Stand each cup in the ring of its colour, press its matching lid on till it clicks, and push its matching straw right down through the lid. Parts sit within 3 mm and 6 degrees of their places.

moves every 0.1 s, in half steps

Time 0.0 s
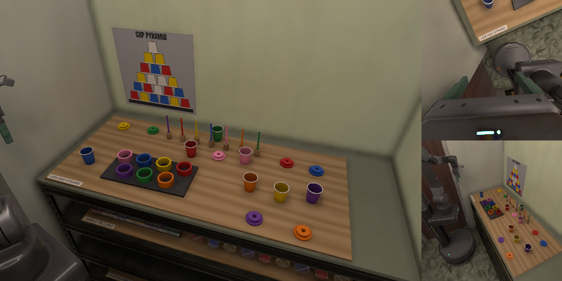C537 R330636435500600500582500443110e364541357

R501500499500500500462
R514508506500498500500
R533518515500496500500
R554534529500494500500
R566548539500492500500
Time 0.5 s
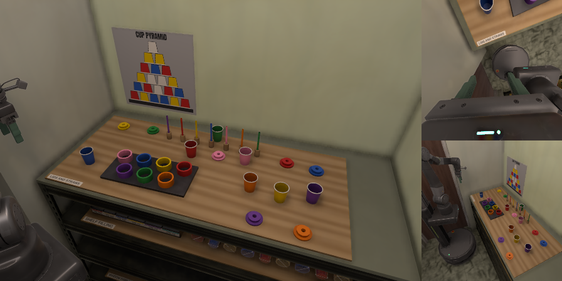C537 R336640438500600500584500445072e363541360

R569556551500490500500
R566560559500488500500
R558564566501486499500
R549566571501486499500
R541566574501488499500
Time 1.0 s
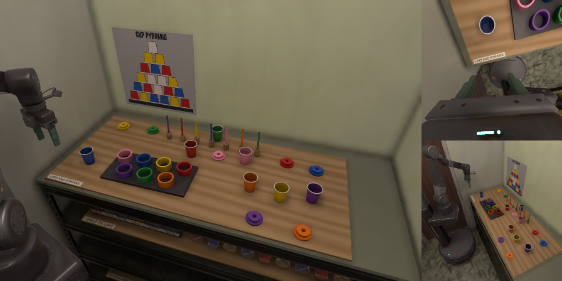C537 R354659457500600499590500456072e357543381

R537566575501488499500
R534566578503486500500
R532568579503486500500
R532566573500488500500
R533560568500490500500
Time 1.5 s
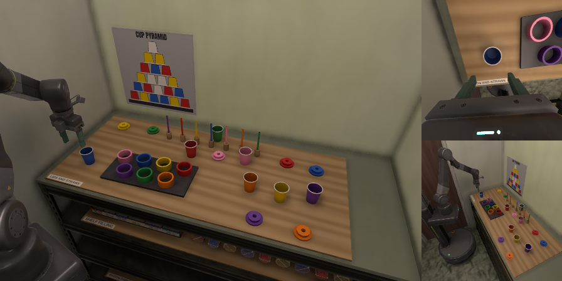C537 R363677478500600499594500467072e356553409

R529548555501494499500
R523534536
R515518519
hold
hold
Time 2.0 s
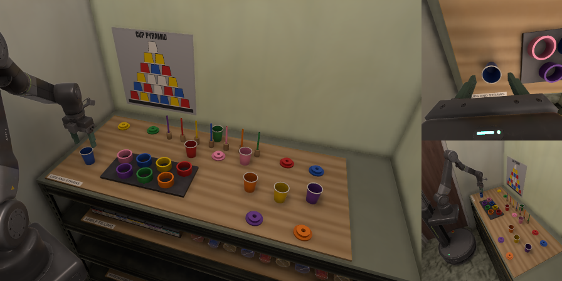C537 R367684486500600500595500469072e357560420

hold
hold
hold
R500496494
hold
R502498496
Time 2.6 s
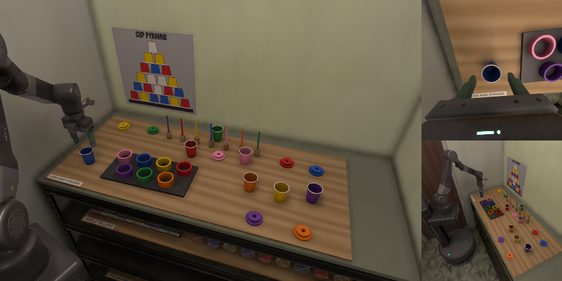C537 R367683485500600500595500469072e357560420

hold
hold
R497514494
R495528491
R496538493501498501500
R499538496
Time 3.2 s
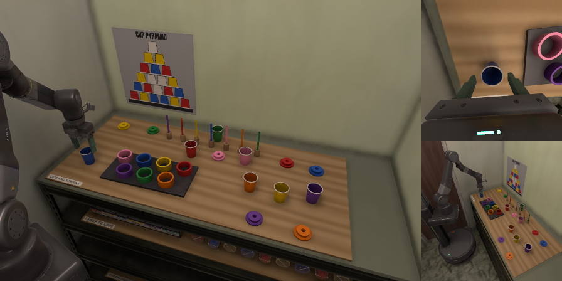C537 R366690484500600500595500469072e356562423

R500532497
R501520499
hold
R500502497
R500498497
hold
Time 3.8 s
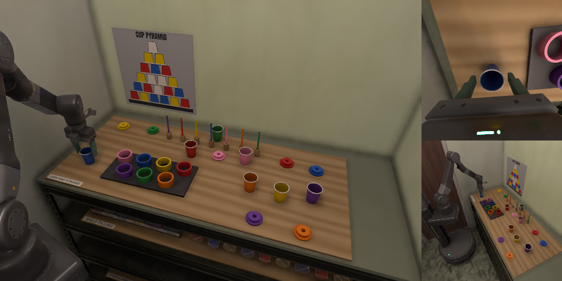C537 R366694484500600500595500469072e356564426

hold
hold
R500498497500500500472
hold
hold
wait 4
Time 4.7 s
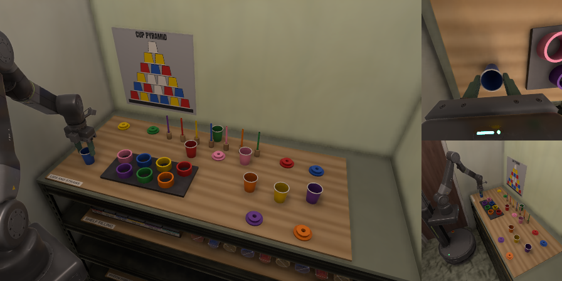C537 R366694484500600500595500469049e356564426

hold
R503486497
R509462498
R527446494
R553442492
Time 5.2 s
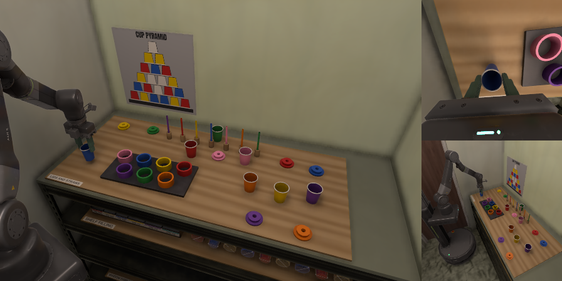C537 R369687484500600500595500469046e358561422

R577452492
R595466491
R605482490
R607492489
R608500487
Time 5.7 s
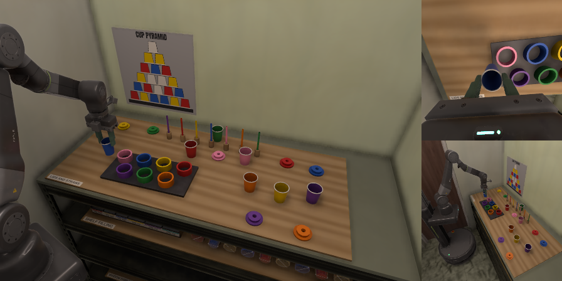C537 R394680482499600500595501469046e370558418

R609504489
R607506489
R599506490
R583504489
R558502492
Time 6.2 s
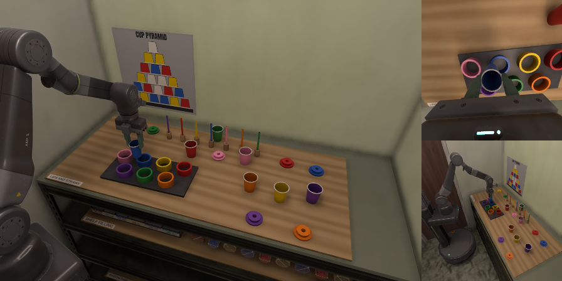C537 R420681480499600500595501469046e384562420

R533500497
R511498498
hold
hold
R500500497
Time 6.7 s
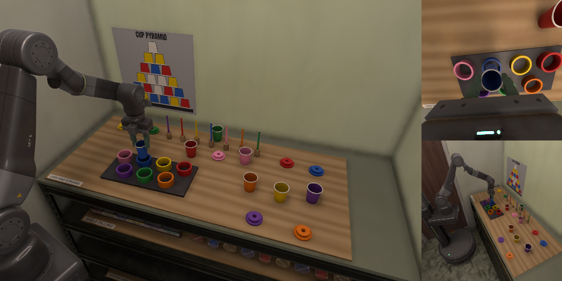C537 R427681479500600500595500469046e386563420

hold
hold
R499500499
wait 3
R499514499
R499532499
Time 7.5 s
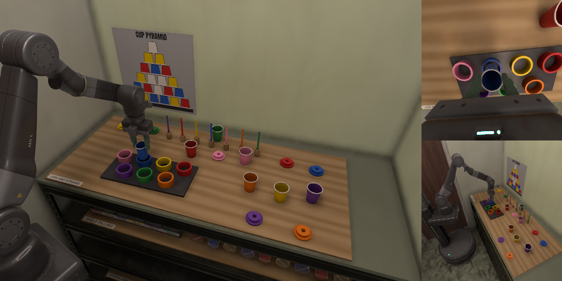C537 R426684479500600500595500469046e387564421

R500538500
R500532497
R500524497
R499516499501502499527
R500508500
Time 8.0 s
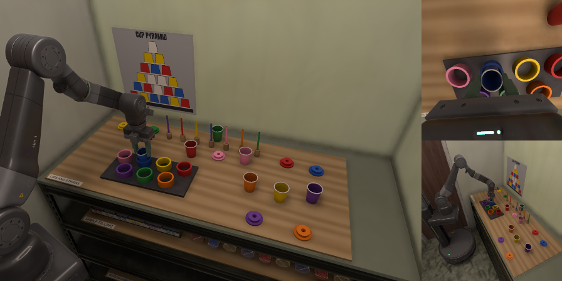C537 R427691479500600500595500469046e388567425

R500502497500500500500
hold
R499498499
hold
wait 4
R499496499
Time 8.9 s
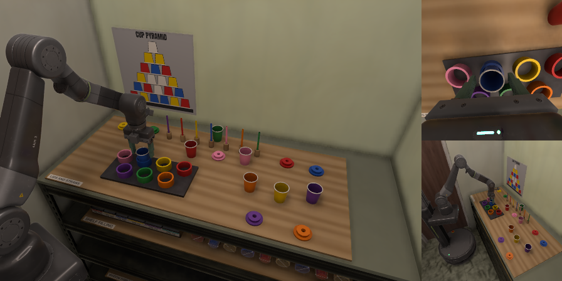C537 R426692479500600500595500469073e388567425

hold
hold
hold
R501474499
R503450500
R514438503
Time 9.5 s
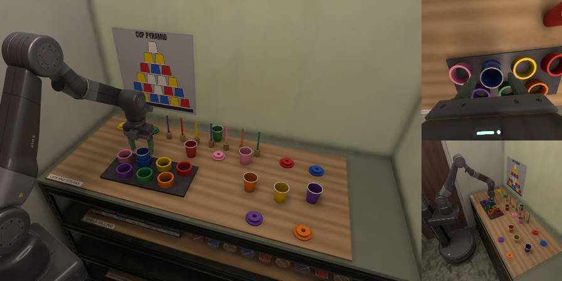C537 R427686479500600500595500469073e387565423

R532442508
R560464518
R583488525
R594506531
R596514531
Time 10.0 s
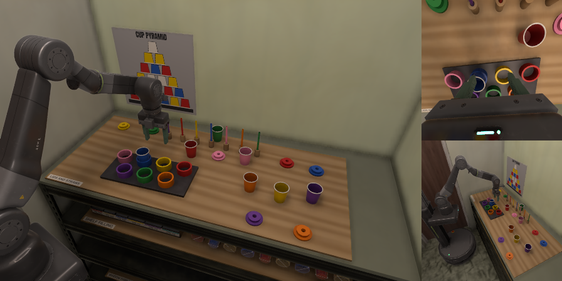C537 R444679485500600500595500469073e396569425

R595518529
R595518529
R589518529
R581516526
R560510518
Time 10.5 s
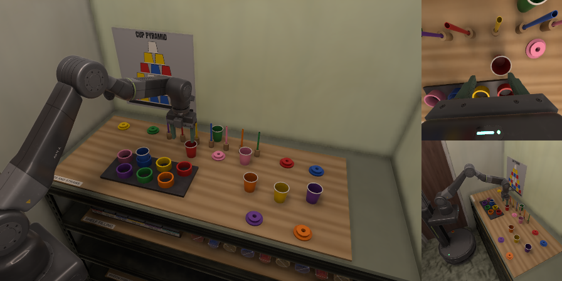C537 R470684494499600500595501469073e411586433

R539506510
R517502506
hold
R499498499
hold
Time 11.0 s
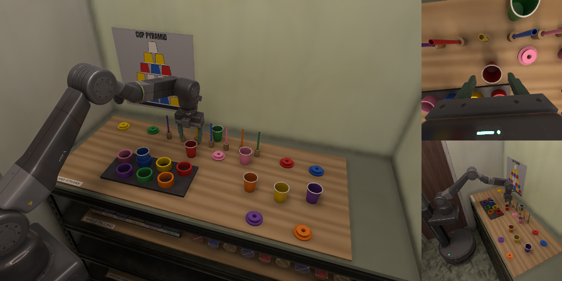C537 R475685495500600500595500469073e414591435

R499502499
R497522497
R499540496
R499542496
R497532497
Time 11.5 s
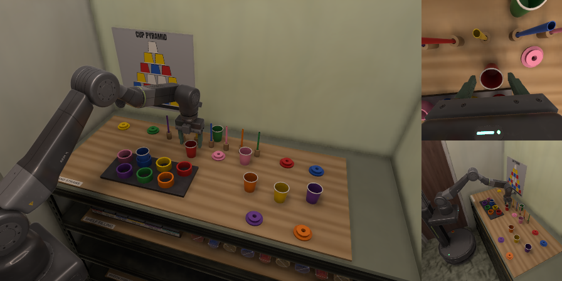C537 R475693495500600500595500469073e415593436

R499516499
R499504499
hold
hold
R500498500500500500472
hold
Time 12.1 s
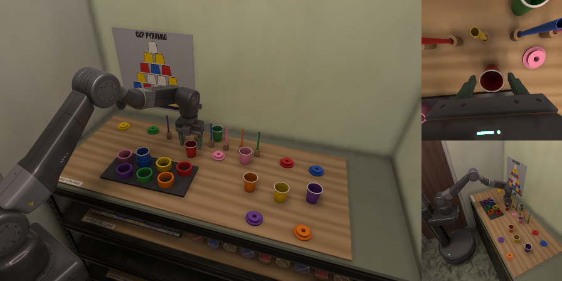C537 R475694495500600500595500469073e415594437

R499498499
hold
hold
hold
R499496499
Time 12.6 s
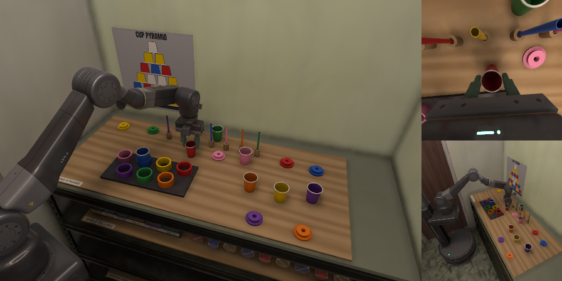C537 R475694495500600500595500469047e415594437

R497478494
R496460487
R494450467
R489452444
R486462426
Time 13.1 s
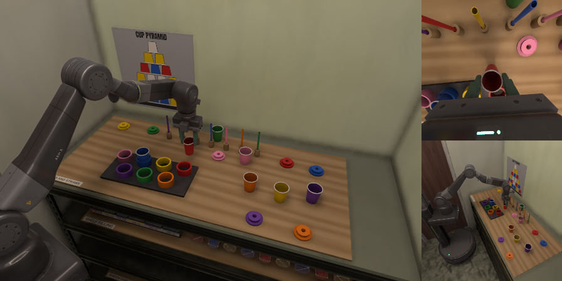C537 R474685488500600500595500469046e413585431

R482476416
R484488417
R486494426
R489496444
R493498463
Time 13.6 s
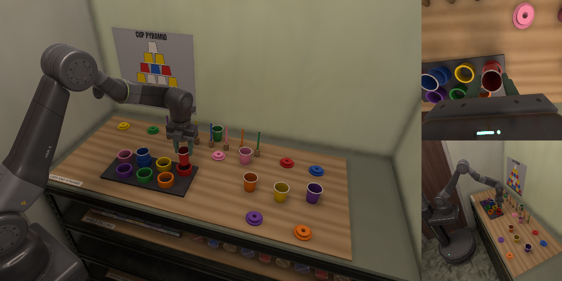C537 R470681467500600500595500469046e410572419

R495500480
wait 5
R497498500
hold
hold
hold
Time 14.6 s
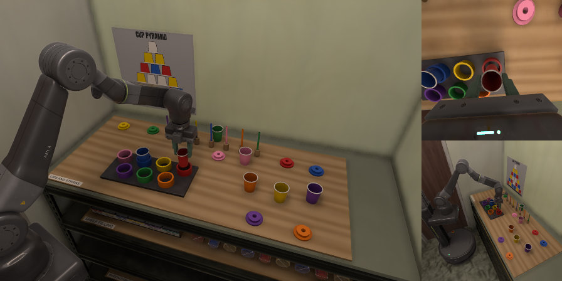C537 R469682466500600500595500469046e410571418

R499514501
R499532501
R499538499
R499534499
R499524499
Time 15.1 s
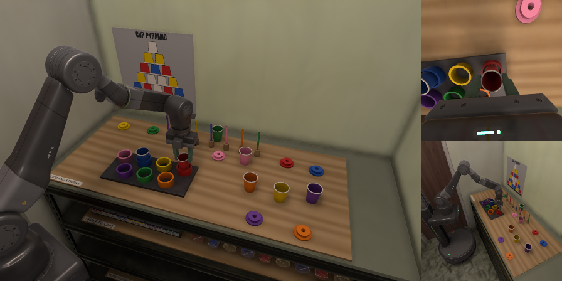C537 R470689466500600500595500469046e412574420

R499516499500500500526
hold
R499502499
hold
hold
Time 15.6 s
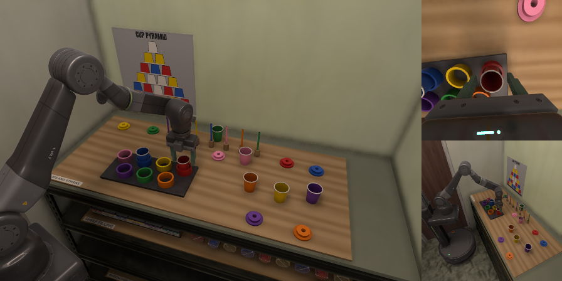C537 R470692466500600500595500469072e412575421

hold
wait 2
R499474499
R499452499
R499452499
R499464499
